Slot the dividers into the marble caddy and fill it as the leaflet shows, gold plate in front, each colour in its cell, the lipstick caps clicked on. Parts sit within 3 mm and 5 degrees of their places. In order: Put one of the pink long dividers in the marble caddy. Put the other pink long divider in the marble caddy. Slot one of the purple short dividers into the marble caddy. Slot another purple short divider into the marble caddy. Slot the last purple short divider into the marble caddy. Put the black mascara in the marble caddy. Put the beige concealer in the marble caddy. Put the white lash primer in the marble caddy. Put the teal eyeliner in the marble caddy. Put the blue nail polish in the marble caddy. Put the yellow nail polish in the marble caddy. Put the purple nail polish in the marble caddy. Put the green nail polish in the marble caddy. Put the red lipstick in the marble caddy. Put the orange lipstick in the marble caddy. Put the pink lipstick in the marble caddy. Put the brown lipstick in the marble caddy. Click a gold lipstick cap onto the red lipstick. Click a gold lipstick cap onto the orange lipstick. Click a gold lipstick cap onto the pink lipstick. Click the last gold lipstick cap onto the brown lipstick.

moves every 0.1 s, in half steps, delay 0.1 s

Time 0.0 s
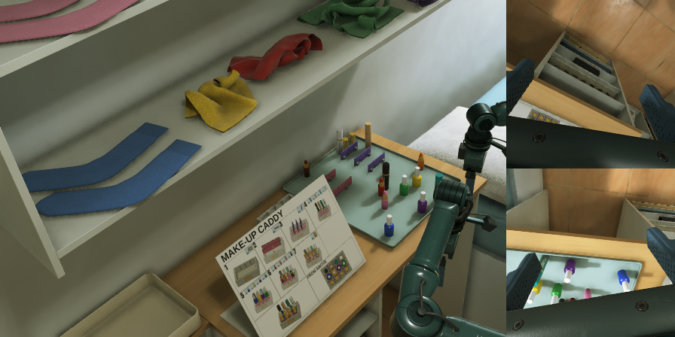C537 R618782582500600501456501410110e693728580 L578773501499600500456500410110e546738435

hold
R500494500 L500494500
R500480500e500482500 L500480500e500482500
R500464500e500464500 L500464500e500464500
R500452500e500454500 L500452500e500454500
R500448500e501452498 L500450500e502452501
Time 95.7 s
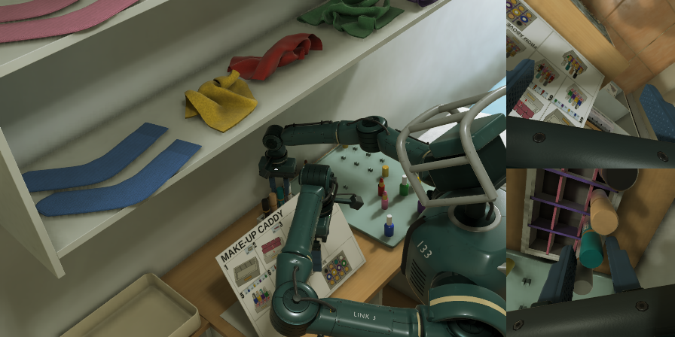C537 R483814629500600501403500526032e552747603 L507758506499600500477500403110e490723435

R507456501
R521454503
R546464505501494498500
R573480507500486500500
R596494508500480500504
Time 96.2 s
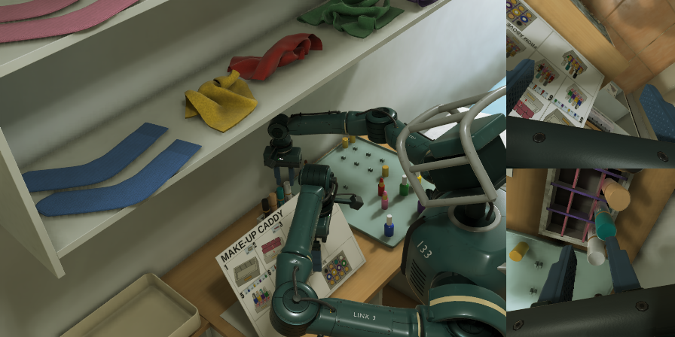C537 R492804630500600501402500521032e564743609 L507758506500600500477500403110e490723435

R604502507500476500500
R604506502500474500500
R605508494498474499500
R605510484498476499500
R603510475498476499500
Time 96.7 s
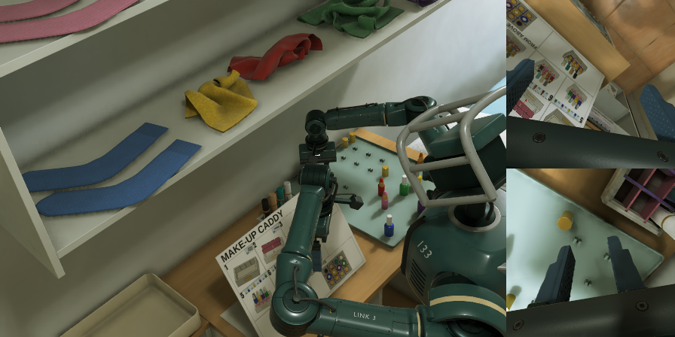C537 R523806628499600502400500496036e593741614 L507758506500600500477500403110e490723435

R599510464498474499500
R596508455498474499500
R591510446498476499500e589490481
R584510438498476499500e583492476
R578510430498474499500e579492472
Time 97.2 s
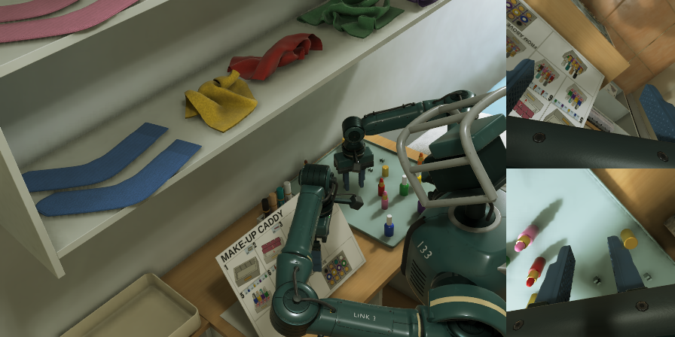C537 R547808614500600501404500473036e618738609 L507758506500600500477500403110e490723435

R573508426498474499500e570490470
R566514425500478500500
R562522427500482500500
R549526442498486499500
R530528465
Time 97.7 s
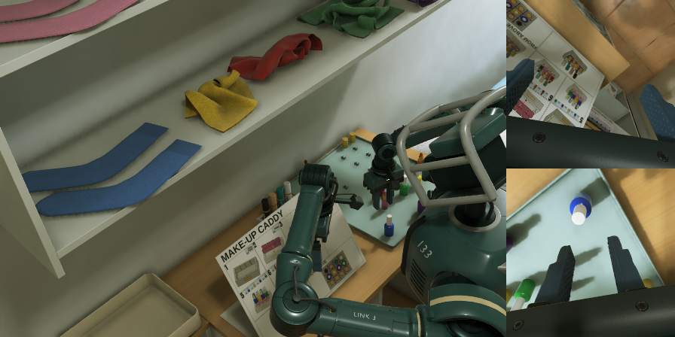C537 R563813596500600501410500457036e633734601 L507758506499600500477500403110e490723435

R514524483
hold
hold
R499500502
hold
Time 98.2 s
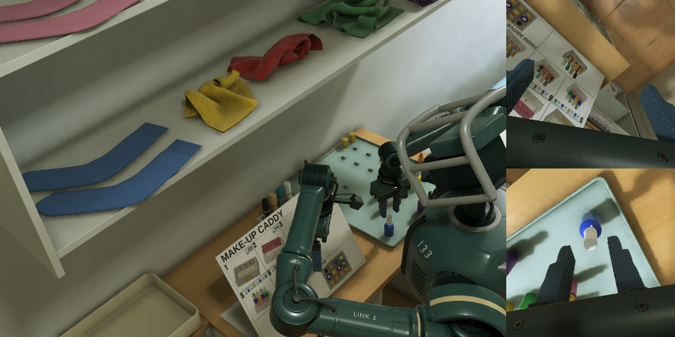C537 R564816595500600501410500457036e633734601 L507758506499600500477500403110e490723435

hold
R502520501
R503536500
R501540498
R500532500
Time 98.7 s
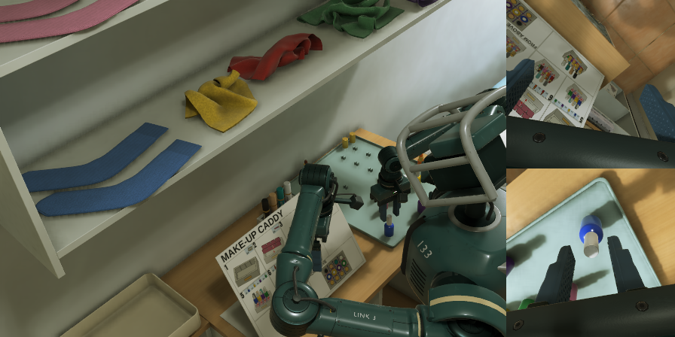C537 R564822595500600501410500457036e631734603 L507758506499600500477500403110e490723435

R500518500
hold
R500500500
R500500500500500500464
hold
hold
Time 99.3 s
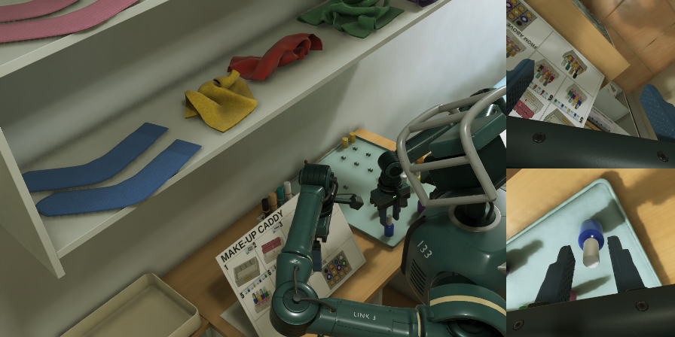C537 R564824595500600501410500457025e630734604 L507758506499600500477500403110e490723435

hold
hold
hold
R500496500
R500478500e512506492
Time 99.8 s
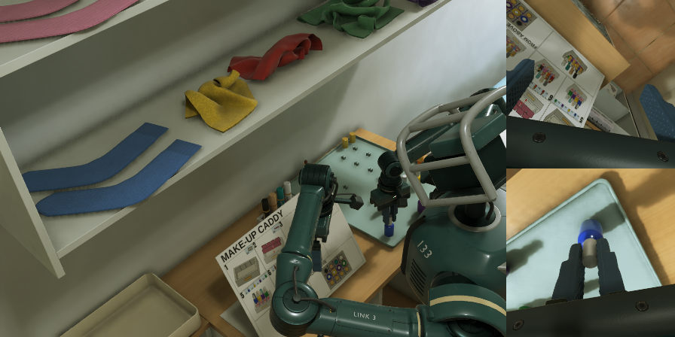C537 R564823595500600501410500457014e630734603 L507758506499600500477500403110e490723435

R497456503
R489430509
R477414517
R458416530500498500500
R438430545
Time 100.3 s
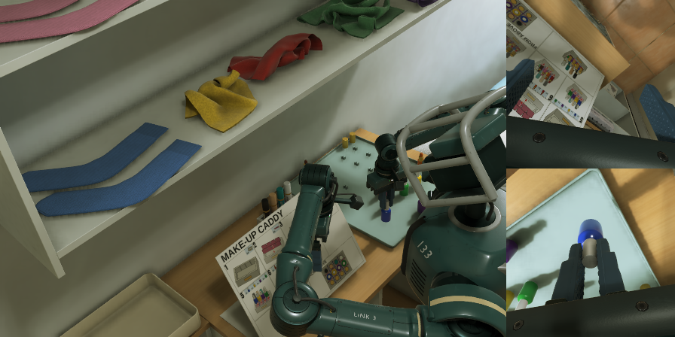C537 R559806599500600501410500457014e632735602 L507758506499600500477500403110e490723435

R421452556500498500500
R413472560500496500500
R407482557
R403484552
R400484541502498501500
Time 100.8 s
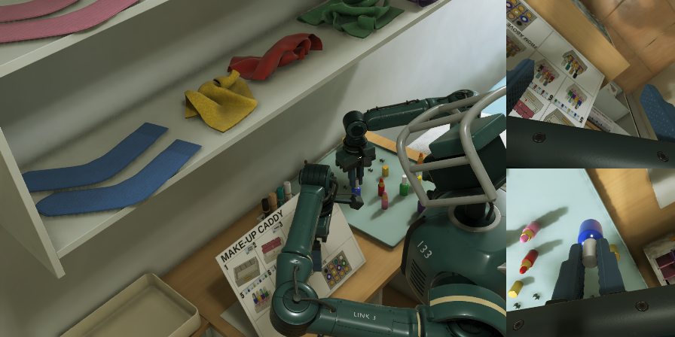C537 R533797615500600500411500455014e611738611 L507758506499600500477500403110e490723435

R395486531502496501500
R392486519502496501500
R392484510502496501500e392502503
R391484499e392496495
R390484490503496500500e391496486
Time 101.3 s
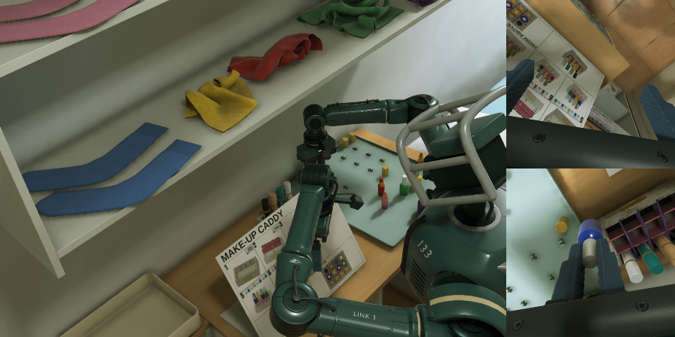C537 R507793618500600500412500452014e582740613 L507758506499600500477500403110e490722435

R393488480e393498477
R394494473502498501500
R403520472502498501500
R417550474
R442576482500498500500
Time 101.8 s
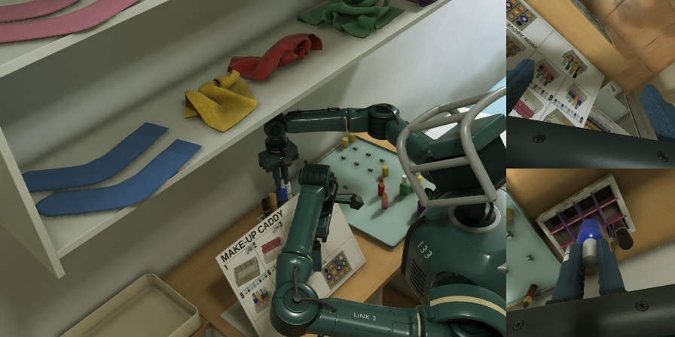C537 R479798611501600501414501450014e555741605 L507758506499600500477500403110e490723435

R467588490
R486576498500500503500
R494552500
R500526500
hold
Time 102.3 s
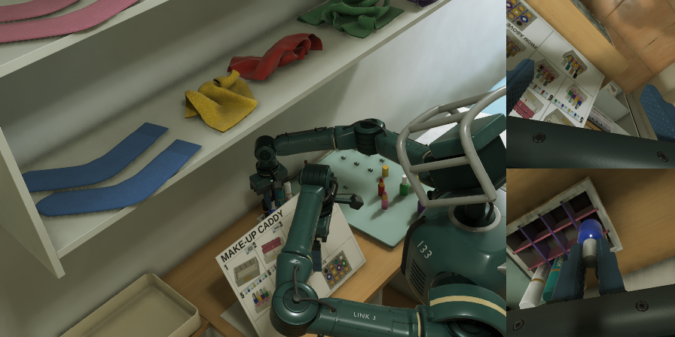C537 R476812611500600501414500449014e550748601 L507758506499600500477500403110e490723435

hold
hold
R499506502501500498500
R499514502
R500520500
R500524500
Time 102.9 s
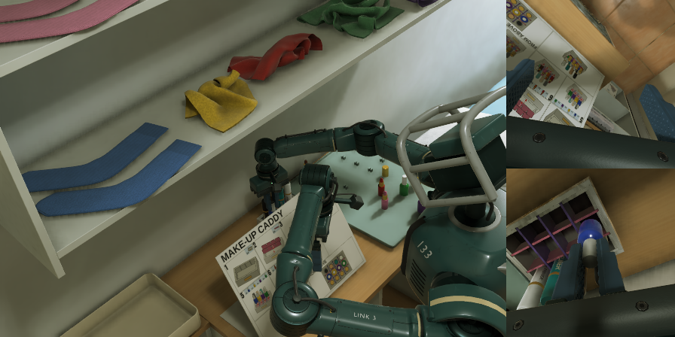C537 R476815611500600501414501449014e550749601 L507758506499600500477500403110e490723435

R500530500e495508496
R500534500e494508495
R500530500e495506496
R500520500e493508496
R499508502
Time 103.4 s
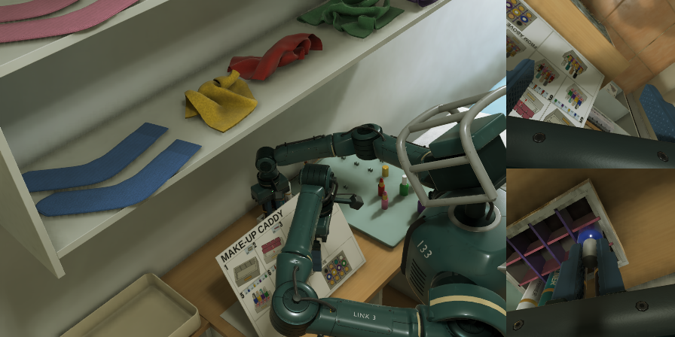C537 R476822611500600501414501449014e549752599 L507758506499600500477500403110e490723435

R500502500
hold
hold
R500502500500500500510
R500502500500500500509
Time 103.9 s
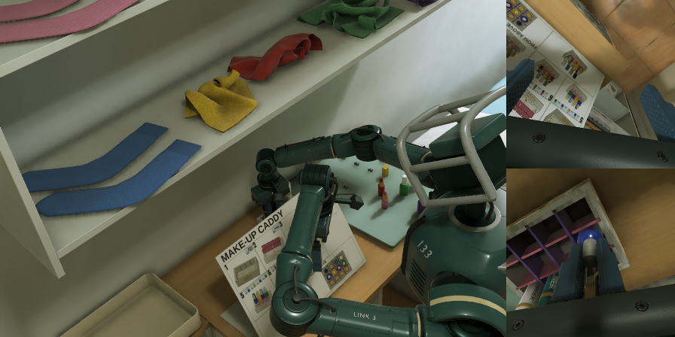C537 R476822611500600501414501449016e549752599 L507758506499600500477500403110e490723435

hold
hold
R500486500
R500466500
R509446505
